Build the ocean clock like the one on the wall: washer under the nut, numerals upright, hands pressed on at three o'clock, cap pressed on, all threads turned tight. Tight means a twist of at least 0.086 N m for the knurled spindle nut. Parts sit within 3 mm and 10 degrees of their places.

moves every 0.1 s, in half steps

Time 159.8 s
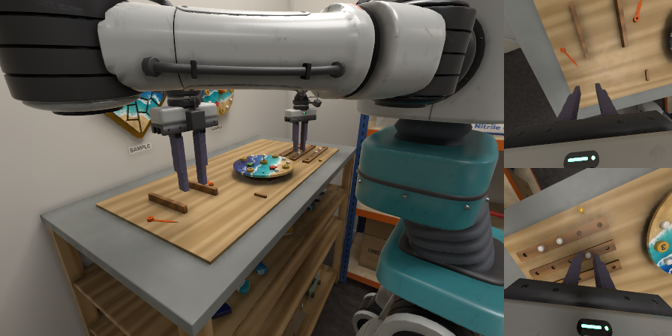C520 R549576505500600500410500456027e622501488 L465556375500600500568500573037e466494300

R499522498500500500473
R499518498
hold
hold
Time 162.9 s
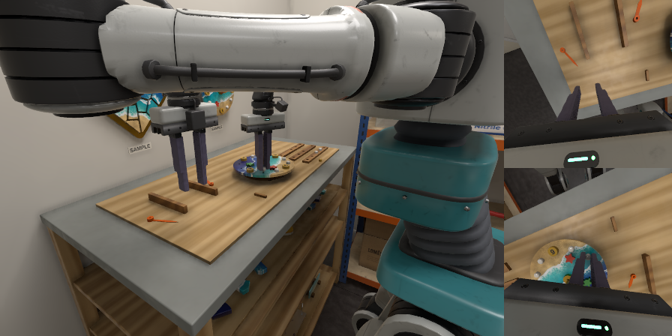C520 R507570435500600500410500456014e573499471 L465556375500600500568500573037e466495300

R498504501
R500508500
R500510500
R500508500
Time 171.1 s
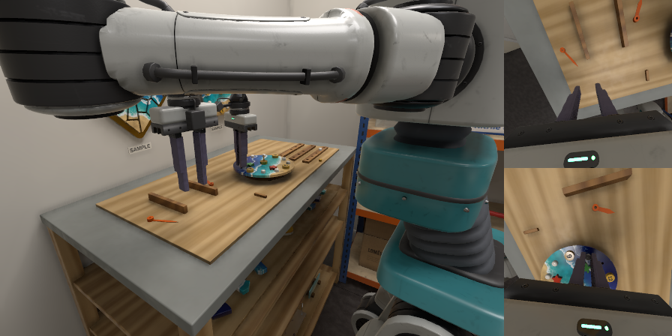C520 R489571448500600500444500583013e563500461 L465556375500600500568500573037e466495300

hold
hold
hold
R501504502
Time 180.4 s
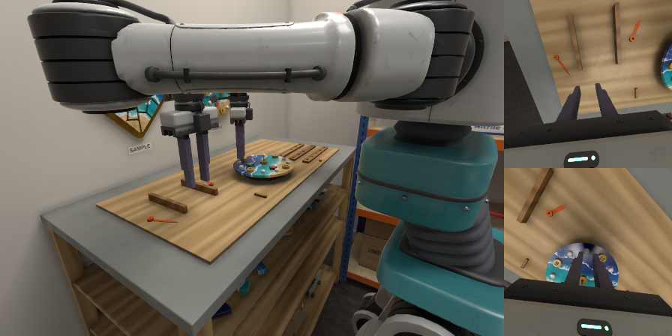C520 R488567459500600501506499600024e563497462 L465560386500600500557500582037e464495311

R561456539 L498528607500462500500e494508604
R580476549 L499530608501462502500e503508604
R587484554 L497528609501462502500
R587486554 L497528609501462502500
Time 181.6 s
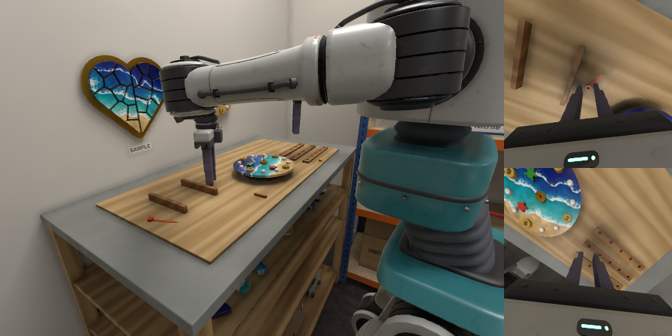C520 R543553493500600500506500600024e618492488 L465578431500600500506500600027e473504357

R587488554
R581494551
R557514537
R531534519
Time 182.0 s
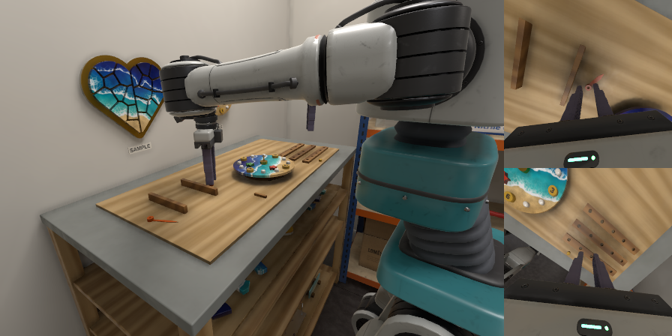C520 R559553503499600500506500600024e633493487 L465578431500600500506500600027e473504357

R511528508
hold
hold
hold
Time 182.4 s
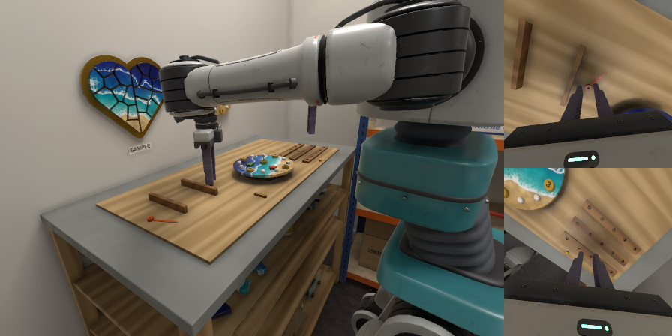C520 R561556504500600500506500600024e634494487 L464578431500600500506500600027e472504357

R500500500 L501510502
L501516502500500500473
L501514502
hold
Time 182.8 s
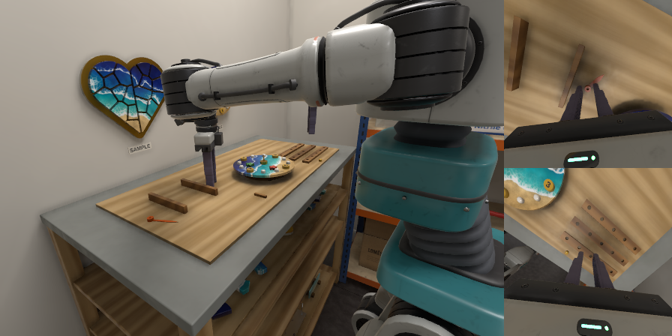C520 R561556504500600500506500600024e634494487 L465581432500600500506500600027e473505357

hold
hold
hold
L497496499
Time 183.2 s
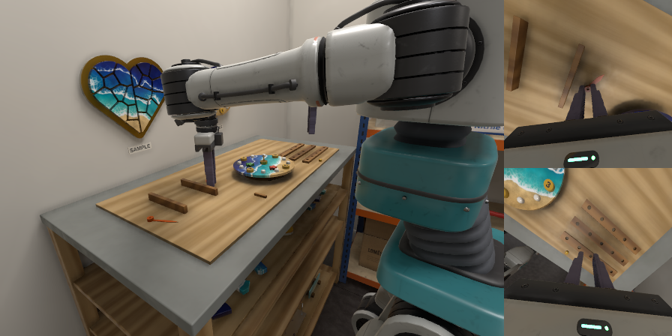C520 R561556504500600500506500600024e634494487 L465581432500600500506500600015e473505357

L497482499
L501464502500502500500
L514448508500510500500e500472504
L529442516500520500500e503464510
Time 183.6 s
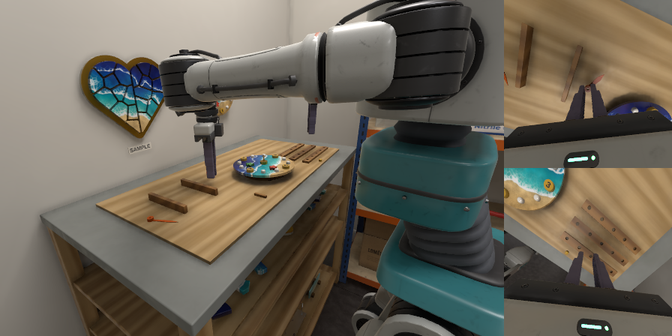C520 R561556504500600500506500600024e634494487 L466572433500600500511500599015e473502357

Re502492499 L542456522500528500500
L548474528499534498500
L550482532499536498500
L552486531500536500500
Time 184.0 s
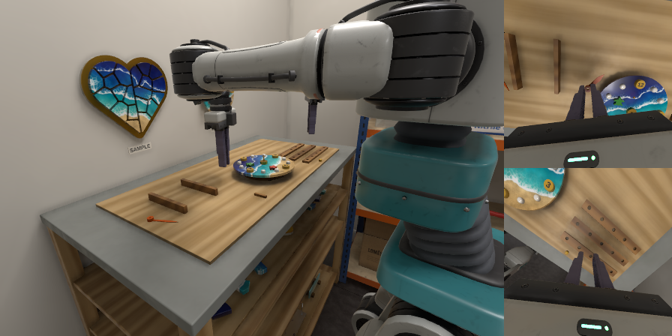C520 R561556504500600500506500600024e634493487 L477566439500600500536500593015e476498363

L551486529500536500500
L551486529500536500500
L551484529500536500500
L552484531502536499500
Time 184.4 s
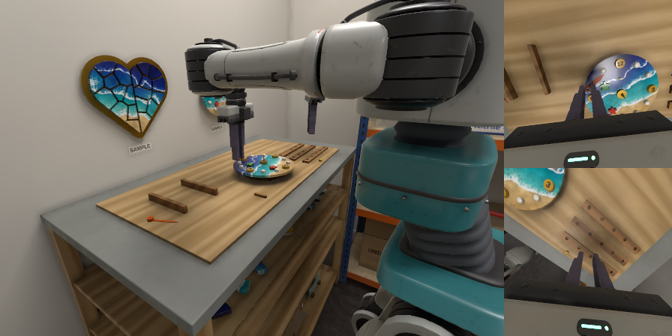C520 R561556504500600500506500600024e634493487 L488563445500600500560500580015e480497370

L552484531502536499500
L551486529500536500500
L549486530500536500500
L549486530500536500500
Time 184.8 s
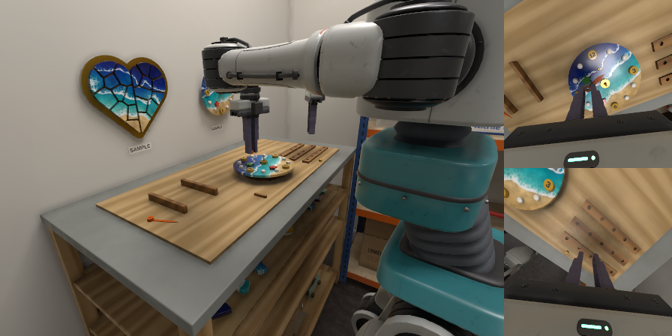C520 R561556504500600500506500600024e634493487 L499560451500600500580500561015e487495376

L551488529500536500500
L548494528501534502500e533488527
L535512522503526501500
L521528513502516499500
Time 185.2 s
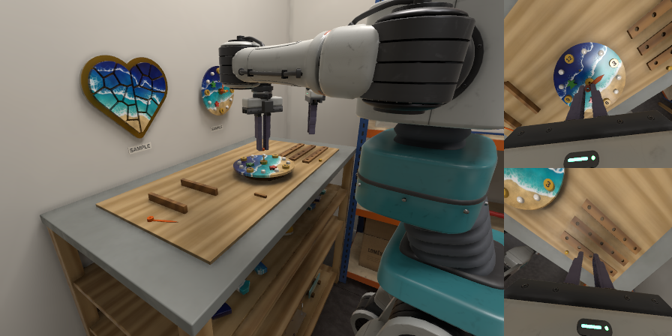C520 R561556504500600500506500600024e634494487 L508560457500600500591500541015e494494382

L510524506
L504512503500502500500
hold
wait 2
L497502499
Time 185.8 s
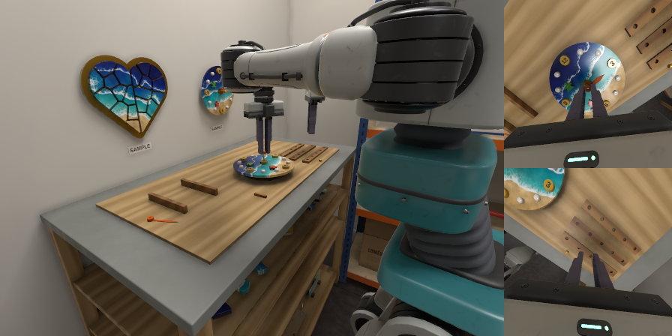C520 R561556504500600500506500600024e634494487 L509563457500600500592500540015e494496383

L497504499
L499510498
L499518498
L500522500
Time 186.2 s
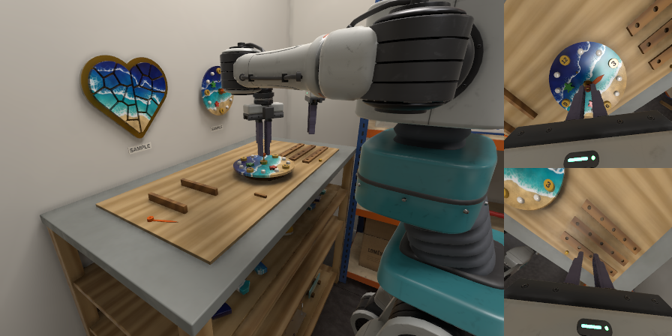C520 R561556504500600500506500600024e634494487 L508565457500600500592500540015e494497383

L500520500
hold
L500504500
hold
hold
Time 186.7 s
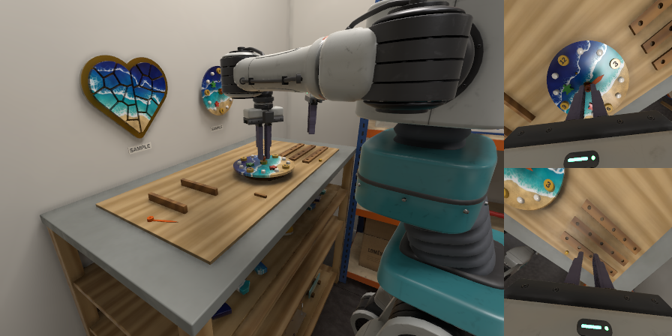C520 R561556504500600500506500600024e634494487 L508568457500600500592500540015e494499383

L500506500
L500514500
L500518500
L500518500
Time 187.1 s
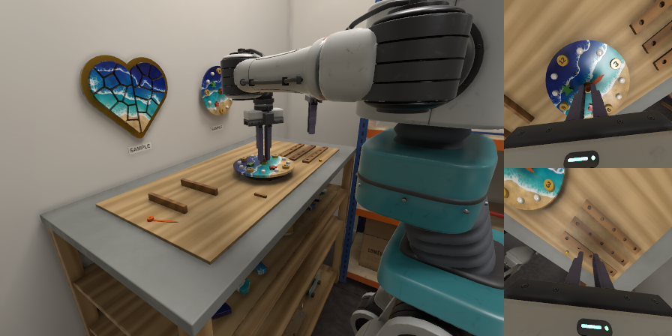C520 R561556503500600500506500600024e634494487 L509569457500600501592500540015e494500383

hold
L500518500
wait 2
L500512500
L500506500
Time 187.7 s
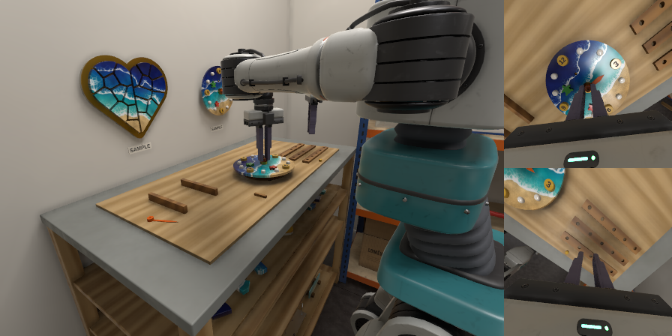C520 R561556503500600500506500600024e634494487 L509569457500600501592500540015e494500383

L500500500
L500498500
L500496500
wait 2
L500496500500500500510
hold
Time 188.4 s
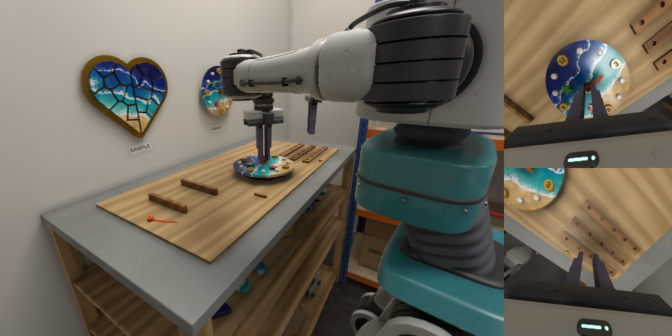C520 R561556504500600500506500600024e634494487 L509569457500600500592500540015e494500383

hold
hold
L500490500
L500470500
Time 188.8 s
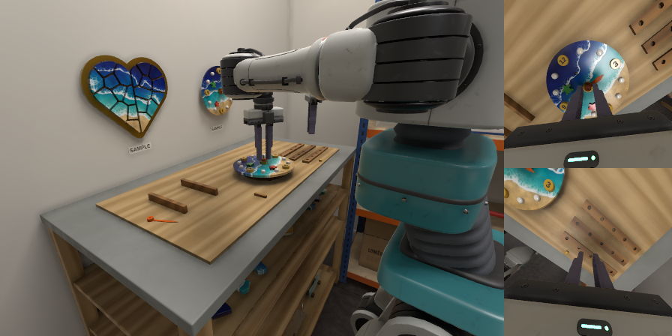C520 R561556504500600500506500600024e634494487 L508568457500600500592500540025e494499383

L491452489500498500500
L476444470500490500500
L458454450500482500503e449470453
L441476432499476498500
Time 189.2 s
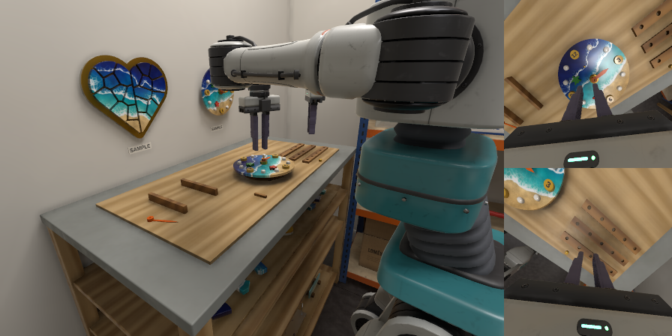C520 R561556504500600500506500600024e634493487 L504557451500600501589500546025e488493377

L432494419497472499500
L430500415497472499500
L430496415500472500500
L431496417500472500500e453494416
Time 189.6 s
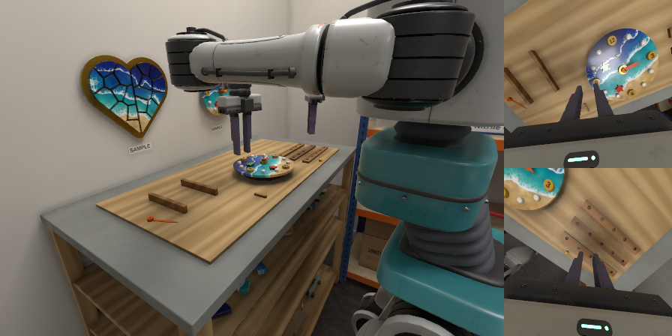C520 R561556504500600500506500600024e634493487 L488556433500600501577500564028e473494359

L431498417497472499500
L431496417497470499500
L431496417499470498500
L431496417500472500500
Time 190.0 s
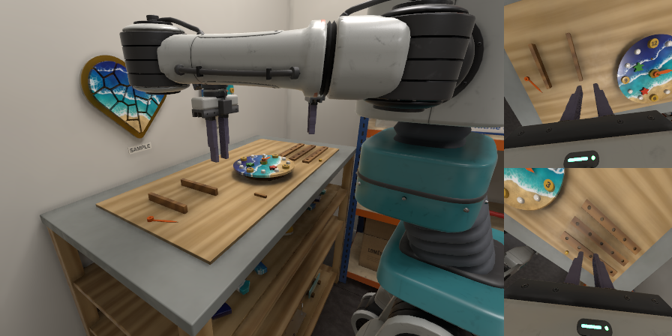C520 R561556504500600500506500600024e634493487 L473555415500600501561499579028e466493340

L431498417498472501500e486496421
L431498417497472499500e491494423
L431496417497472499500
L428496416498472501500
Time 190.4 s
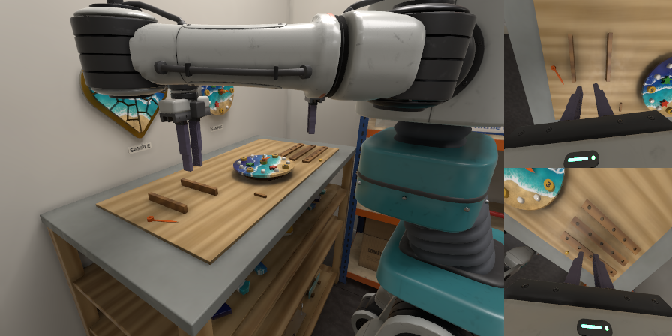C520 R561556504500600500506500600024e634493487 L458554397500600500543500590028e463493323

L429496418500470500500
L431496417500470500500
L431498417498472501500
L431502417498472501500e508496449
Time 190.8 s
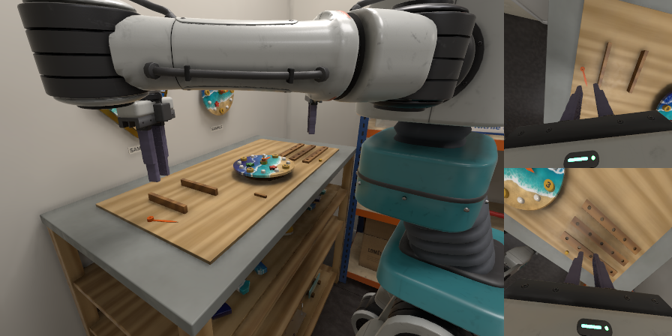C520 R561556504500600500506500600024e634493487 L442554379500600500522500598028e464494308

L442514434500476500500
L465534458500486500500
L484536479498494501500
L494518494
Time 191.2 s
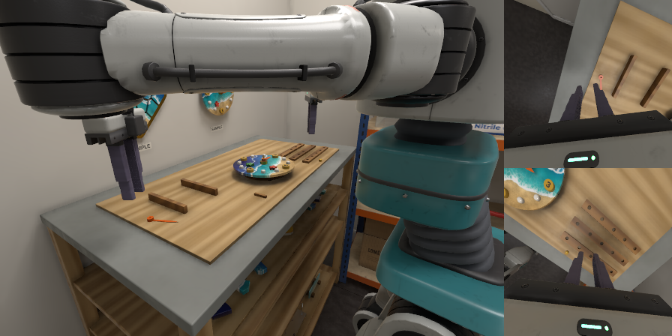C520 R561556503500600500506500600024e634493487 L434558369501600500510500599028e466495302

hold
hold
hold
B500500495
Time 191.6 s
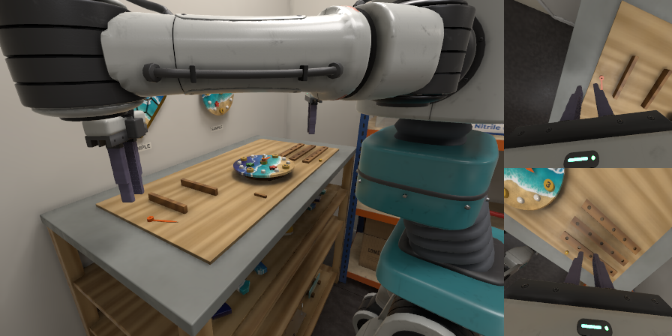C520 R561556504500600500506500600024e634493487 L433559369500600500510500600028e466496301

B500500484
B500500474
L500500504 B500500473
B500500484
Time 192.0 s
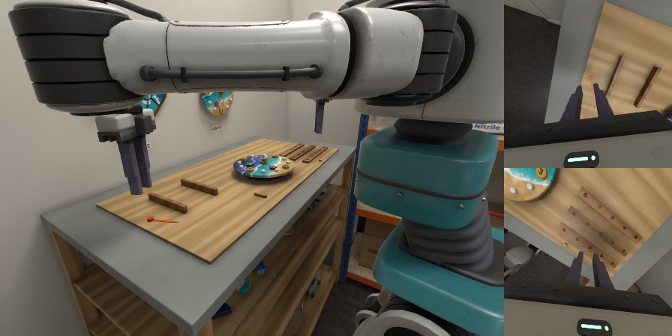C520 R570556505500600500512500599024e642493484 L434559379500600500516500599028e462496310

L499500498
hold
hold
hold
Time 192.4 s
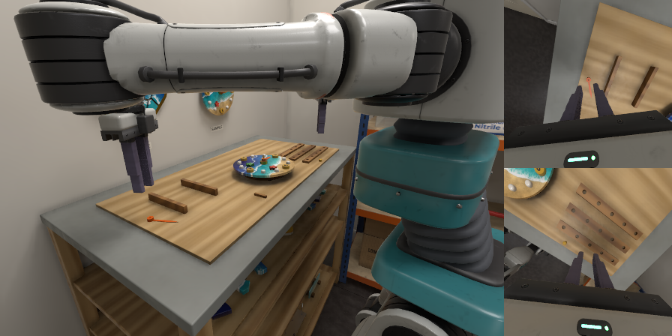C520 R571556505500600500513500599024e643493483 L434559380500600500517500599028e462496311

L500522500
L500546500
L502566499
L502572499
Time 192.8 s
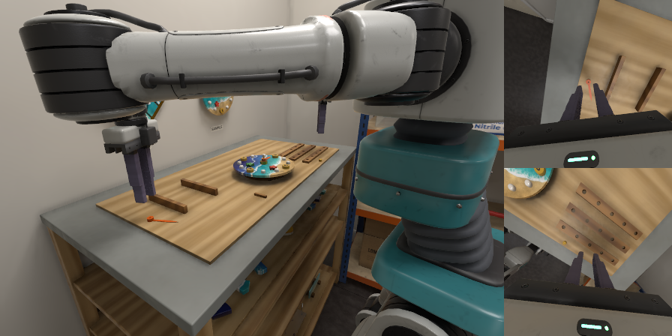C520 R571556505500600500513500599024e643493483 L434566380500600500517500599028e462499311

L500562500
L500546500
L501524502
L501508502
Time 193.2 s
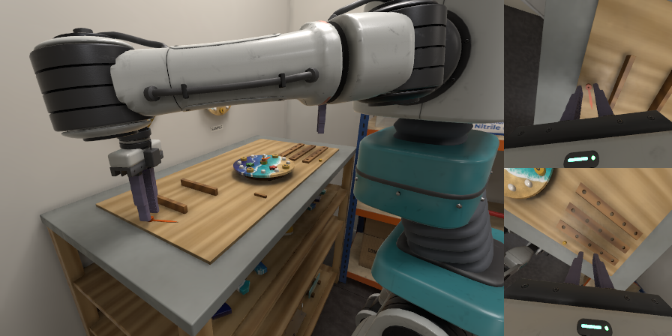C520 R571556505500600500513500599024e643493483 L435578380500600500517500599028e462502311

L500500500
hold
hold
hold
L500512500
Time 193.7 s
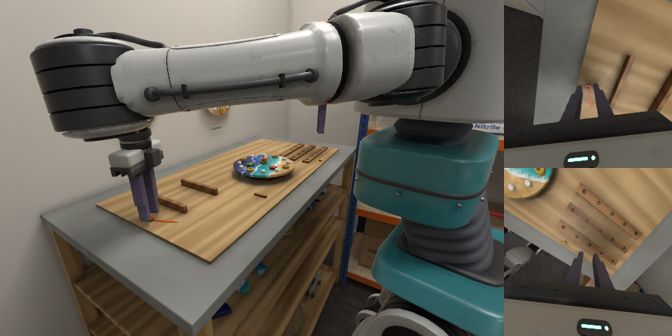C520 R571556505500600500513500599024e643493483 L435578380500600500517500599028e462502311

L499524503500502500472
L499518503
L498506501
hold
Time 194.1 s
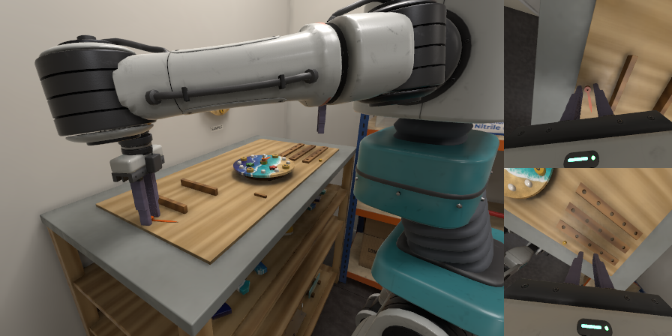C520 R571556505500600500513500599024e643493483 L435581381500600500518500598028e462503312

hold
hold
L500498500
L500482500
L500458500
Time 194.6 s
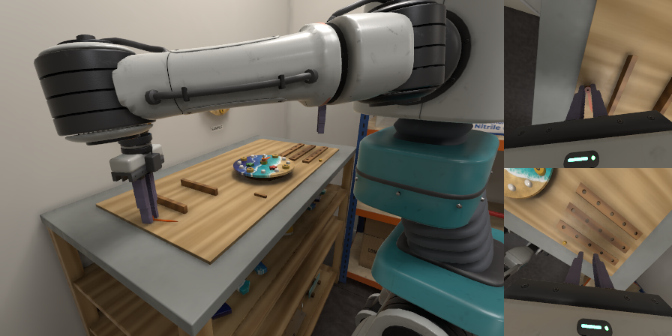C520 R571556505500600500513500599024e643493483 L434580381500600500518500598015e462503312

L500434500e498472497
L500422500
L500430500
L501446502500492500500
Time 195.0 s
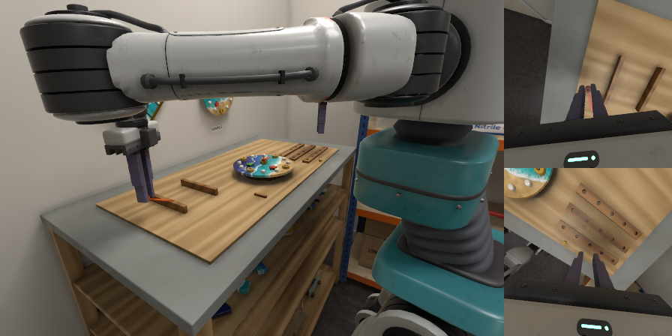C520 R571556505500600500513500599024e643493483 L434567381500600500518500598015e462498311

L500470500500460500500
L500490500500424500500
L500500500500406500500
L500502500500404500500e498494501
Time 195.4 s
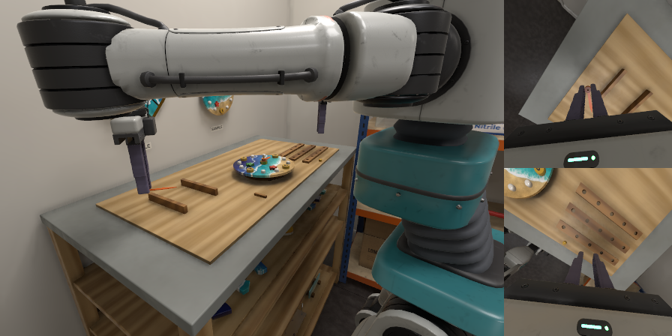C520 R571556505500600500513500599024e643493483 L434561381500600500470500595015e462497311

L500500500500404500500
L502496503500410500500
L515478515500436500500
L528460530500462500500
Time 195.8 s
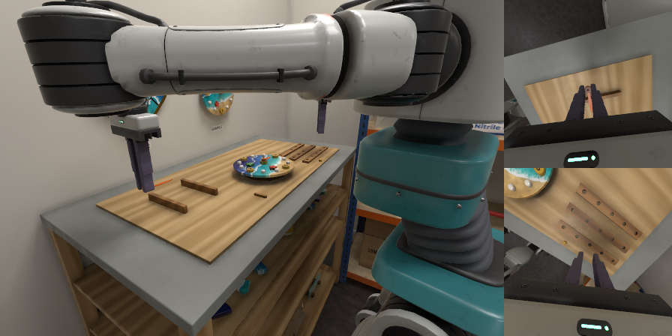C520 R571556505500600500513500599024e643493483 L436559382500600500420500560015e462496311

L544468546499470498500
L552488556499466498500
L556502560500464500500
L558504559502464499500e498496545
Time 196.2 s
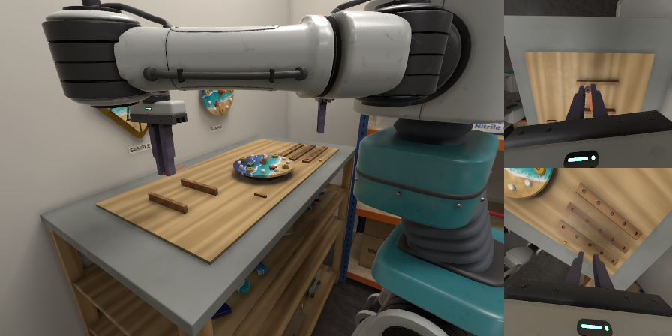C520 R571556505500600500513500599024e643493483 L446555393500600500408500539015e461495320

L558502559502464499500e499494547
L556500560502462499500e500498553
L556502560500462500500e503500558
L556502560500464500500e504500557
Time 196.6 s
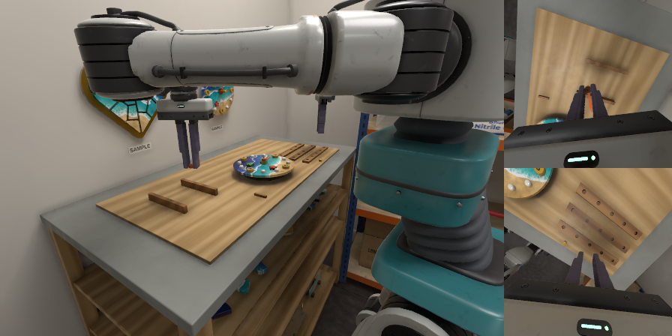C520 R571556505500600500513500599024e643492483 L459556406500600500401500512015e461494331

L556502560502464499500e507502558
L556502560502464499500e510500559
L555502558500464500500e513498561
L556500560500462500500e517496564
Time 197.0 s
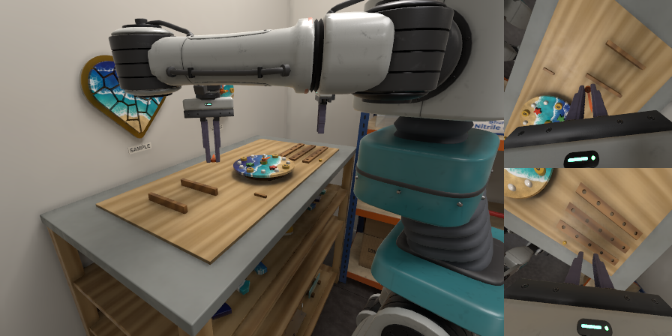C520 R571556505500600500513500599024e643492483 L471556419500600500401500485015e463494345

L556502560502462499500
L556502560502464499500
L556502560502464499500
L556500560500464500500
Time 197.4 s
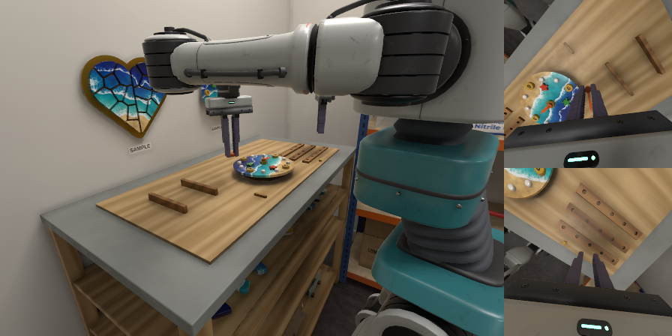C520 R571556505500600500513500599024e643493483 L484557432500600500409500458015e469494359

L556500560500464500500
L556502560502464499500
L555502558502464499500e539496558
Re500500500 L555502558500464500500e547492561
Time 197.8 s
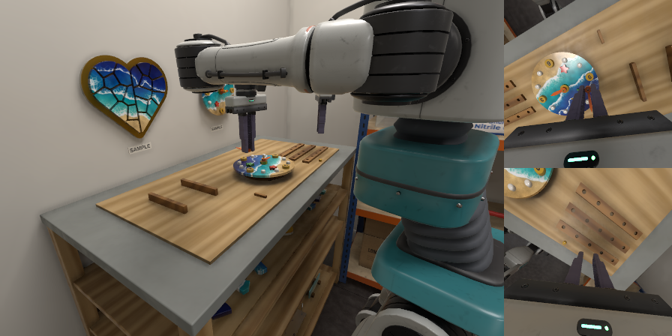C520 R571556505500600500513500599024e643492483 L495557443501600500422500437015e477494372

L556506560501464502500
L553512558501466502500
L537522541503474501500
L522536522502486499500
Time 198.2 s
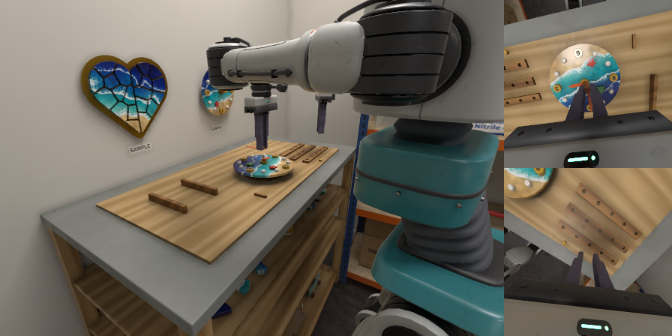C520 R571556505500600500513500599024e643493483 L507560456500600499442499418015e488495384

L508528510502494499500
L502512503
hold
hold
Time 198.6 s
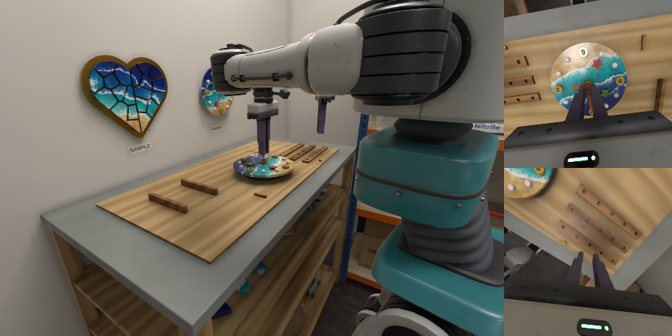C520 R571556505500600500513500599024e643493483 L509563457500600500445500417015e489497384

L499500498
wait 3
L498502501
L498504501
L500512500
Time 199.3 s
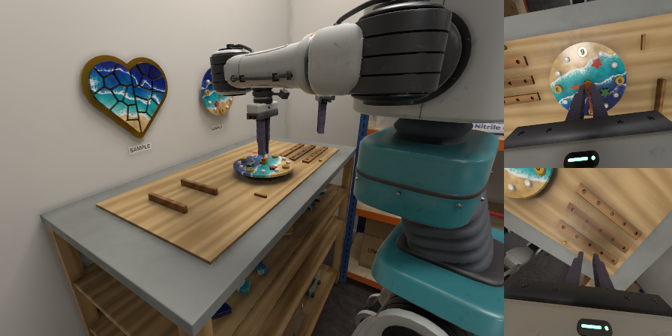C520 R571556505500600500513500599024e643493483 L508564457500600500444500417015e489497384

L500518500
L500514500
hold
hold
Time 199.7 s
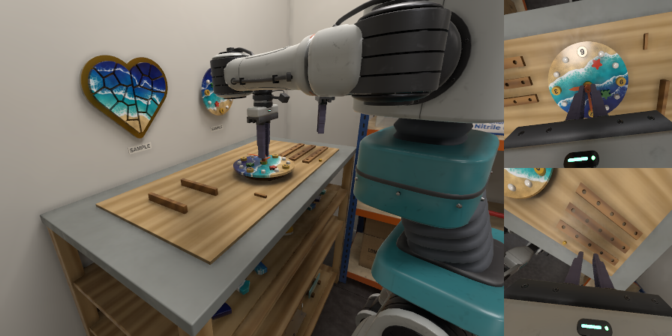C520 R571556505500600500513500599024e643493483 L508566457500600500444500417015e489499384

hold
L500506500
L500514500
L500518500
L500518500
